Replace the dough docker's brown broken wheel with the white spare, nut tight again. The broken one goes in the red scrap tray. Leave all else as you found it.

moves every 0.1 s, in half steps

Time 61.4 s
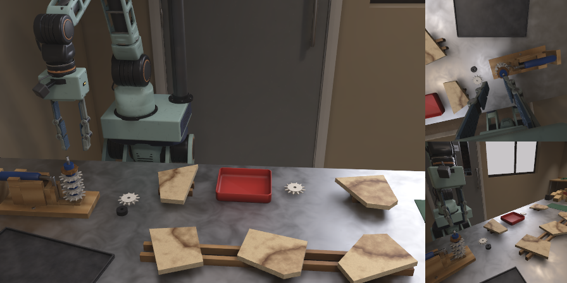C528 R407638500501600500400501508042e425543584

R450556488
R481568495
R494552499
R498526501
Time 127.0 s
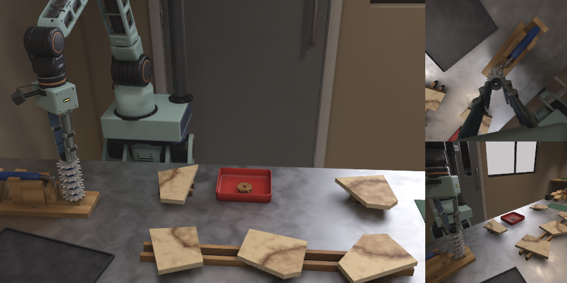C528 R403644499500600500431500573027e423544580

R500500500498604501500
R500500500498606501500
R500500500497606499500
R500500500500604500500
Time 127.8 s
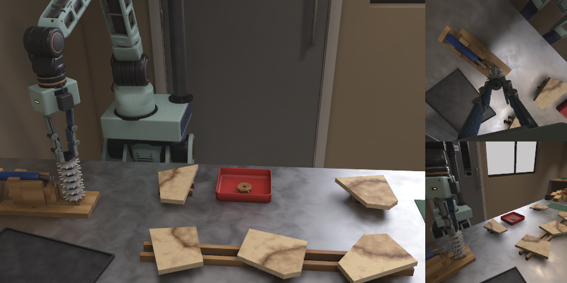C528 R403644499500600500571500570027e426544579

R500500500500604500500
R500500500499598498500
R500500500500572500500
R500500500500538500511
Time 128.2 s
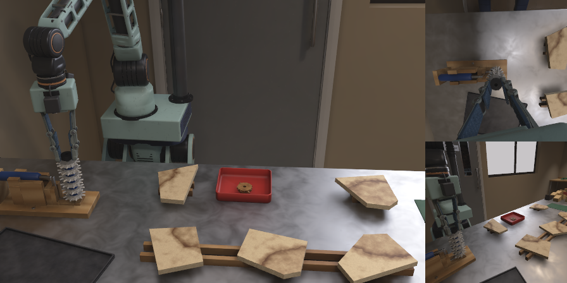C528 R403644499500600500600500510027e427544578

R500500500500516500500
hold
hold
hold
hold
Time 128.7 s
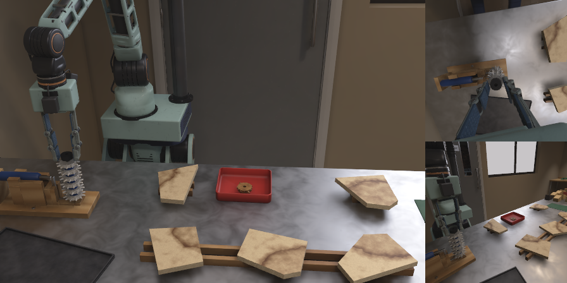C528 R403644499500600500600500503038e427544578

R500500500500456500500
R500500500500412500500
R500500500500396500500
R500500500500394500500
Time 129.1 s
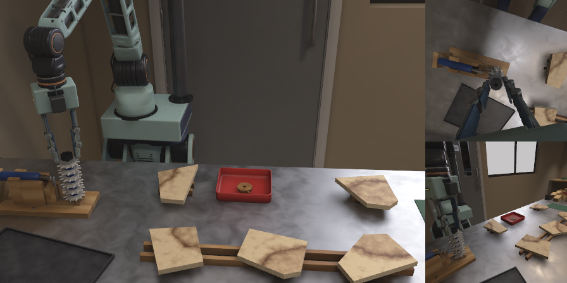C528 R403644499500600500586500552038e426544579

R500500500500394500500
R500500500500394500500
R500500500501396502500
R500500500501394502500
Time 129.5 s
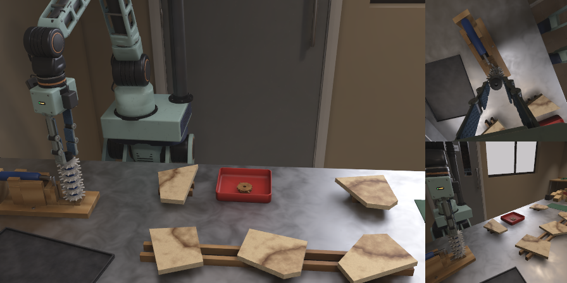C528 R403644499500600500524500597038e425544579

R500500500500394500500
R500500500500394500500
R500500500500396500500
R500500500500396500500
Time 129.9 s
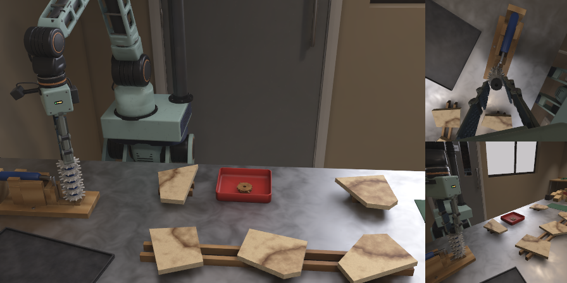C528 R403644499500600500448500585038e423544580

R500500500501394502500
R500500500501394502500
R500500500500396500500
R500500500500396500500
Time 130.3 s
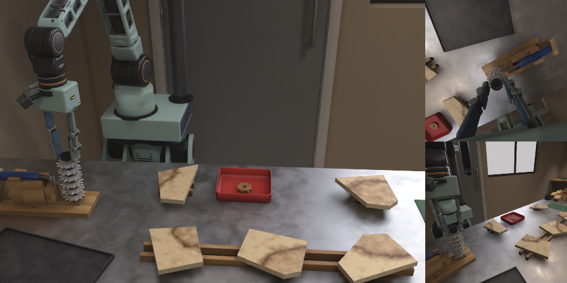C528 R403644499500600500403500524038e422544580

R500500500501394502500
R500500500501396502500
R500500500500394500500
R498500501500392500500
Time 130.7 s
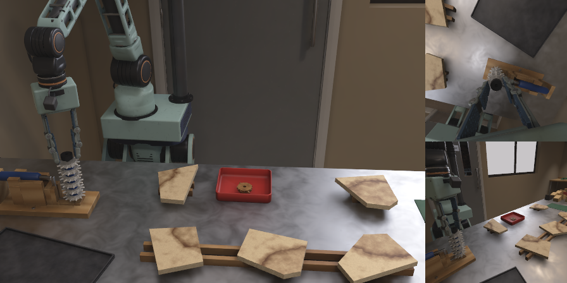C528 R403644499500600500415500447038e420544580

R500500500501394502500
R500500500501394502500
R500500500501394502500
R500500500500394500500
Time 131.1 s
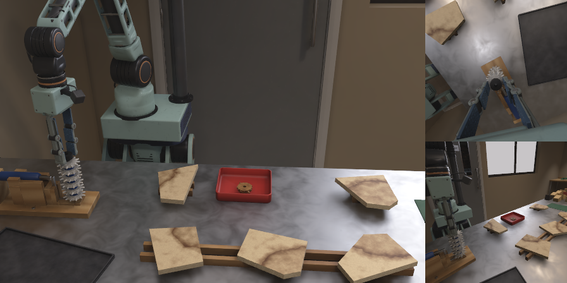C528 R403644499500600500478500402038e419544581

R500500500500396500500
R500500500501396502500e485500502
R500500500501394502500
R500500500500402500500
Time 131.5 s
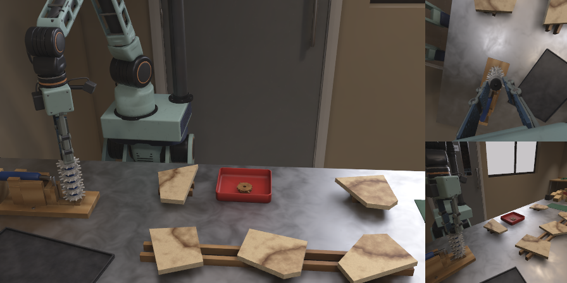C528 R403644499500600500553500415038e416544581

R500500500500438500500
R500500500500476500500
hold
R500500500500500500462
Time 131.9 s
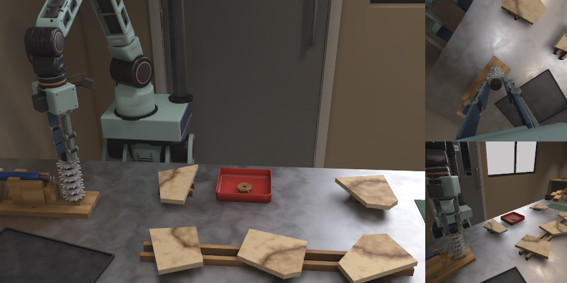C528 R403644499500600500575500434038e415544581

hold
hold
hold
hold
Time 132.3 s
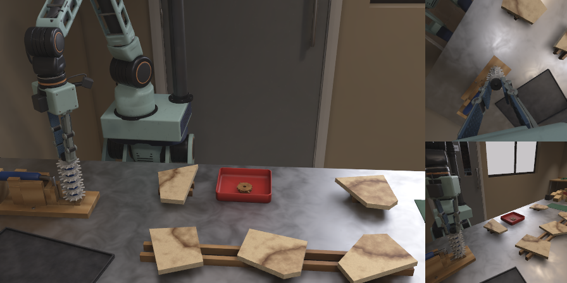C528 R403644499500600500575500434027e415544581

hold
R500500500500508500500
R500500500500544500500
R500500500500582500500
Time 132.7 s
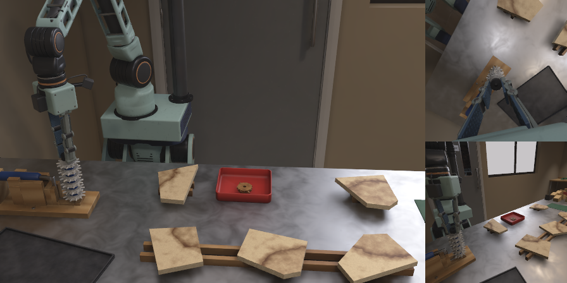C528 R403644499500600500565500424027e416544581

R500500500500600500500
R500500500499604498500
R500500500499604498500
R500500500499606498500
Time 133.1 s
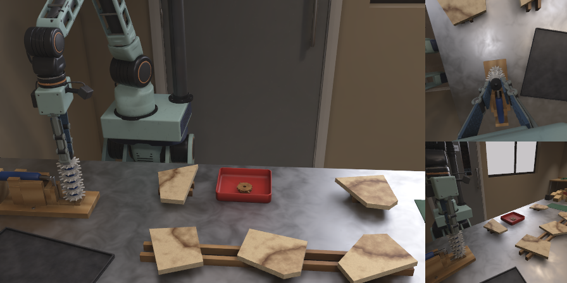C528 R403644499500600500495500400027e418544581

R500500500499604498500
R500500500499604498500
R502500499499604498500
R502500499497604499500
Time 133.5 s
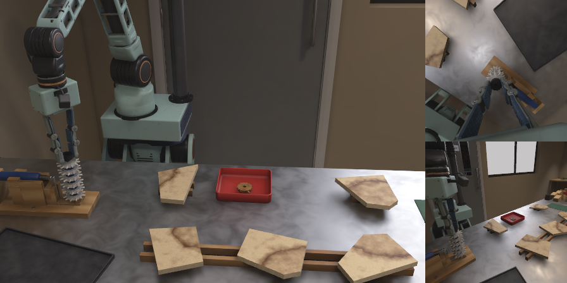C528 R403644499500600500426500433027e419544580

R502500499497604499500
R499500498497604499500
R499500498499604498500
R499500498498604501500
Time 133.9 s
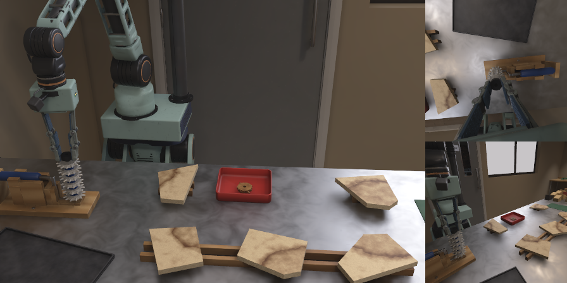C528 R403644499500600501400500504027e421544580

R500500500498602501500
R500500500497604499500
R500500500498606501500
R499500498498604501500
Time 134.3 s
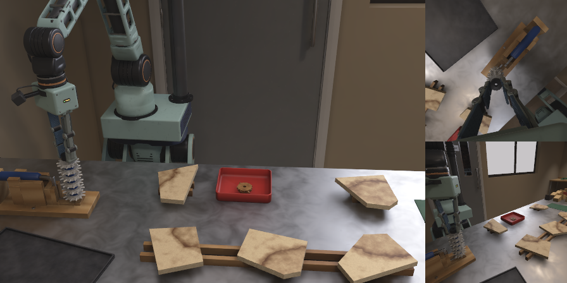C528 R403644499500600500431500573027e422544580

R499500498498604501500
R500500500498604501500
R500500500498604501500
R500500500498602501500
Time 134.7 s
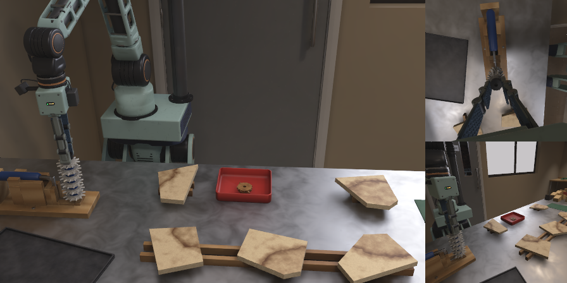C528 R403644499500600500502500600027e424544579

R500500500500604500500
R500500500500604500500
R500500500500604500500
R500500500500606500500
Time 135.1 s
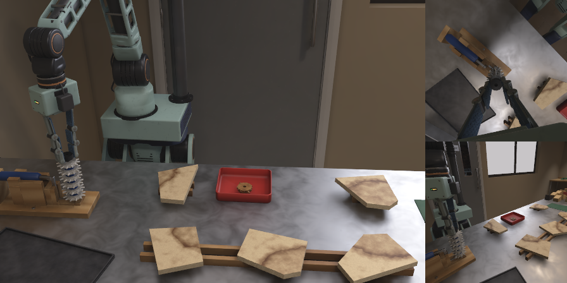C528 R403644499500600500571500570027e426544579

R500500500500604500500
R500500500500598500500
R500500500500570500500
R500500500500540500511
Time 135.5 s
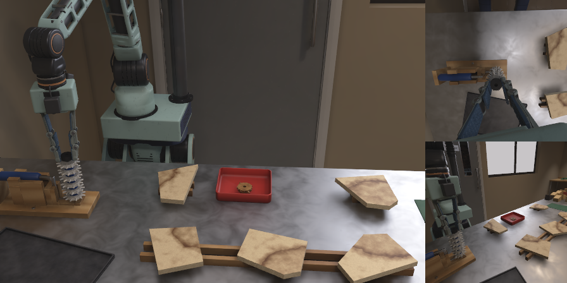C528 R403644499500600500599500510027e427544578

R500500500500516500500
hold
hold
hold
hold
